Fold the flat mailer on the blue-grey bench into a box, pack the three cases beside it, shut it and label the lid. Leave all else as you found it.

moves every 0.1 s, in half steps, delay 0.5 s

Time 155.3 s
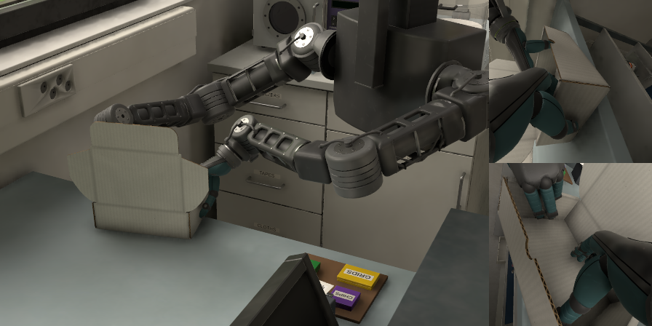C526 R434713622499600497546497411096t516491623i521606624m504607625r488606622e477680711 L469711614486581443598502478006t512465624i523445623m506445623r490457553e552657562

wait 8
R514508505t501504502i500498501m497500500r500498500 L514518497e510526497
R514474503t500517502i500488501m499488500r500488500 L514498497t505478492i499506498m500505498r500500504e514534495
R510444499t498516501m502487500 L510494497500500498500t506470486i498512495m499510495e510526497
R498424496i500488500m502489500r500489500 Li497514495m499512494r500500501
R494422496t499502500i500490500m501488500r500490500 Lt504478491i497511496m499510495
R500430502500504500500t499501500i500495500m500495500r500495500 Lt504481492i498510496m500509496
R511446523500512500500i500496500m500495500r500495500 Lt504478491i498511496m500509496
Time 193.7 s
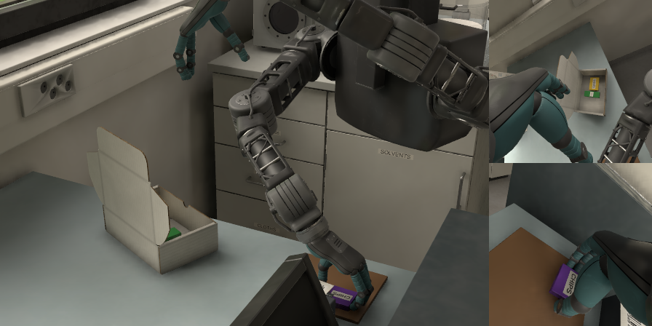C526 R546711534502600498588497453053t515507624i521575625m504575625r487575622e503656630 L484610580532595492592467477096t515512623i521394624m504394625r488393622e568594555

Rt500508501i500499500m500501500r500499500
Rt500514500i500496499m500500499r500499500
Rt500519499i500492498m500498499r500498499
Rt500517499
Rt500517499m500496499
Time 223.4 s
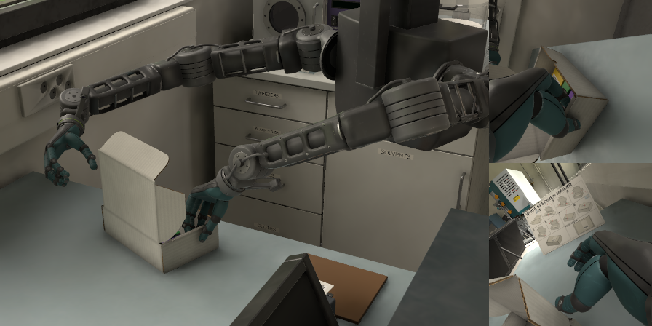C526 R404678606561542433426500433055t515512624i521582625m504581625r488582621e465652708 L473705579465588468556492418003t516465624i521446626m503448624r487450622e572618538

R535500490
R533500486
R529502484
R523502481t501498501
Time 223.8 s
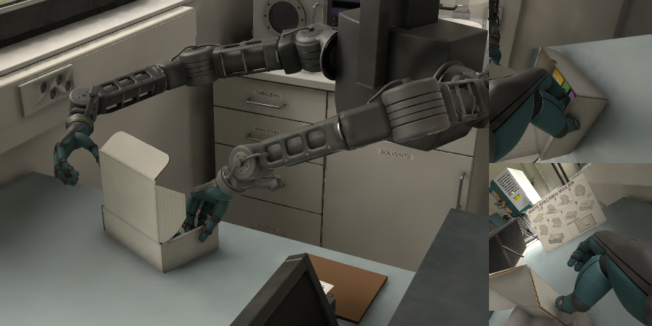C526 R412678607561542433426500433054t515513624i521582625m504581625r488582621e467654716 L473705579465588468556492418003t516465624i521446626m503448624r487450622e572618538

R519502481t501503501i500495501m500496500r500496500
R515500485t501509500m500498500
R512500493t502519497i500491499m500495499r500495500
R508502498500500500500t503528493i500485497m500492498r500494500
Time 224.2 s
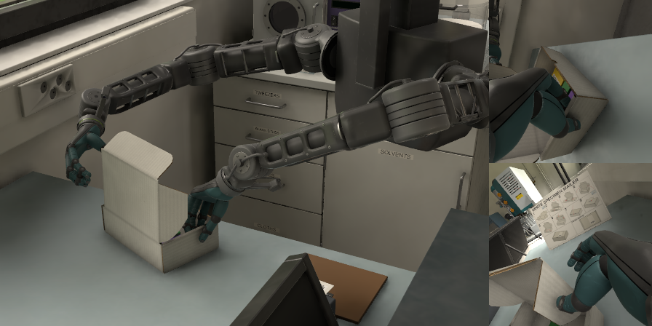C526 R418678604561542433426500433053t514513624i521582625m504581625r488582621e468655719 L473705579465588468556492418003t516465624i521446626m505448625r487450622e572618538

R506502498t502525493i500486497m500491498
R506502498t501512497i500493499m500495500r500496500
R506500498t501507499i500490498m500494500r500493500
R506502496t501507499i500488498m500494500r500493500
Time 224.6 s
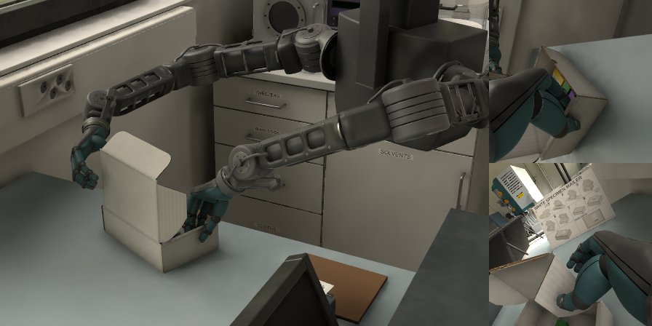C526 R421677601561542433426500433041t515521624i521576625m504578625r488578621e468655719 L473705579465588468556492418003t516465624i521446626m505448625r487450622e572618538

R503502490t501509497i500488497m500493499r500494500
R503502488t502513496i500488497m500494499r500495500
R501502490t502514495m500495499r500496500
R500502494t502514494i499490497m500495499r500496500
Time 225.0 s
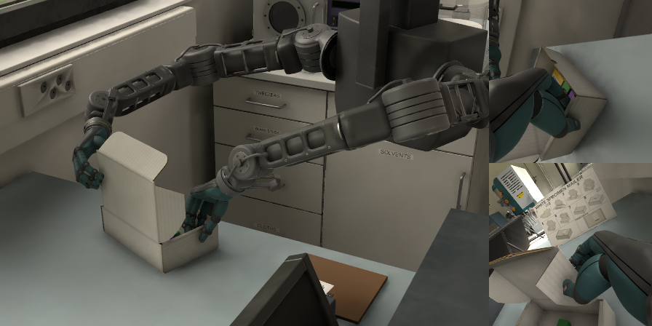C526 R422678601561542433426500433015t516539620i521567624m504569624r488571621e468655719 L473705579465588468556492418003t516465624i521446626m505448625r487451622e572618538

R500500494t501514494i499490497m500495499r500496500
R500500494t501515493i499488496m500495499
Rt502517493i500487496m500495499r500497500
R502502496t502519492i500487496m500495499
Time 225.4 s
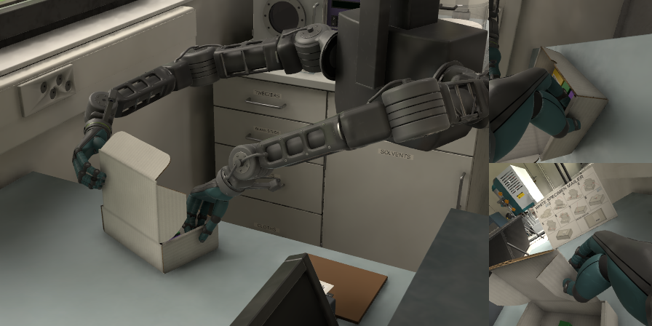C526 R422678599561542433426500433003t516543620i521559623m504561623r488564621e468655717 L473705579465588468556492418003t516465624i521446626m505448625r487451622e572618538

R502502498t501515494i500490497m500496499
R504502502t500505498i499496499m500499499r500500499
R504504506t500500499i499499499r500500499
R504504508t500498499i500501499m500501499r500502500
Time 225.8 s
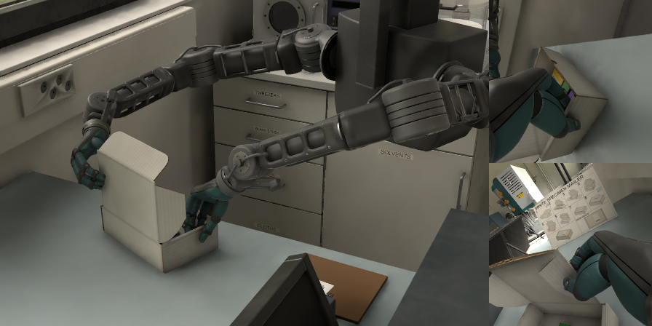C526 R421677598561542433426500433000t516543621i521558623m504559623r488560622e467655716 L473705579465588468556492418003t516465624i521446626m505448624r487451622e572618538

R503502510t500501499i500499499m500499499r500500501 Lt503474489i499516492m500507496r501502499
R499500514t500500499i500501500m500501500r500502500 L502510500t501491497i500506498m500502499r500501500
R497500516t500493500i500506500m500506500r500508500 L504504500t500501500i499499500m500499500r500499500
R493502520t500487502i500511501m500509501r500510499 L504504500t500503500i499497500m500497500r500497500
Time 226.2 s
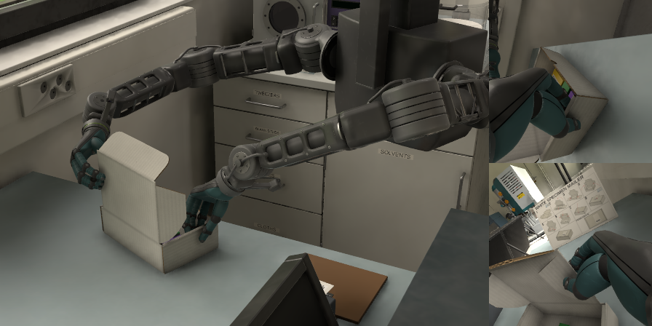C526 R421678598561542433426500433002t516542621i520559624m504560623r487560621e468655716 L473705579465588468556492418003t516465624i521446626m505448625r487451622e572618538

R489500521t500484502i500512501m500510501 L502502500t500504500i500495500m500495500r500497499
R487500523t500482502r500505500 L502498502t500513499i500485499m500481501r500484500
R484500527t500492502i501502501m500503501 L504490504t499510500i500484499m500486500r500486500
R476502533t500498501e500492508 L506482508t499505500i500490500m500490500r501491500
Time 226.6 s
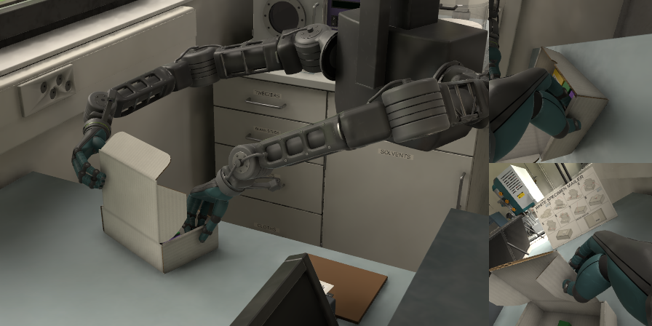C526 R421678601561542433426500433015t515535621i520565624m504565624r487567622e468655718 L473705579466588468556492418007t516467624i521445626m504447625r487450622e573618537

R478502539t500505501i500497501m500497501r500497500 L511470509t499501500i500496500m500496500r500491500
R515502553t500505500i500499500m500499500r500497500 L521448511508490500500t500510500i500490500m500488500r500486500
R558506567500498502500t501515497i500493499m500496499 L531432508516480499500t500510500
R570508562499488514500t500506499i500496499 L528444494524468499500m500492500r500490500
